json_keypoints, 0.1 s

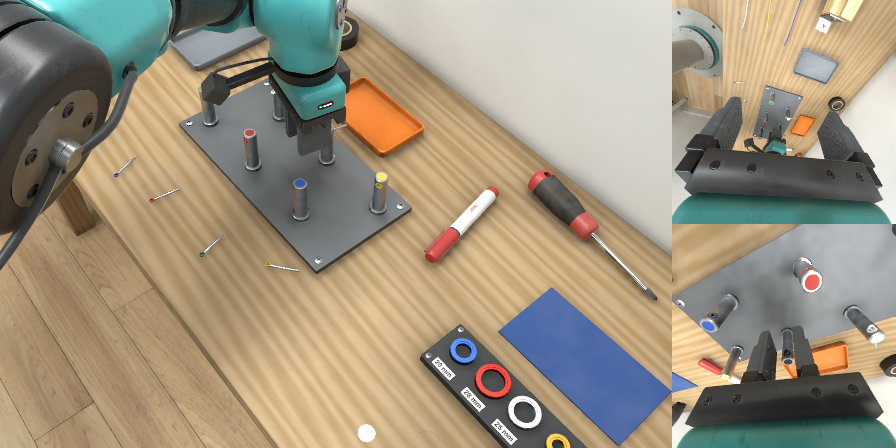R 735 80 71, 0 0 -100, 19 98 0, 23. L 674 358 296, 0 1 -100, 99 17 0, 94. Camera 408 -373 645, 38 45 -81, 79 -61 2
{"right": {"points": [734.1, 79.7, 190.6, 730.5, 58.4, 70.6, 738.7, 101.1, 70.7]}, "left": {"points": [673.9, 357.4, 415.6, 729.8, 367.6, 295.5, 617.4, 348.7, 295.7]}}

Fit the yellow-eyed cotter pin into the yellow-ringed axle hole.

{"right": {"points": [726.9, 79.5, 196.6, 723.4, 58.1, 76.6, 731.5, 100.8, 76.6]}, "left": {"points": [673.9, 357.4, 415.6, 729.8, 367.5, 295.5, 617.4, 348.7, 295.7]}}
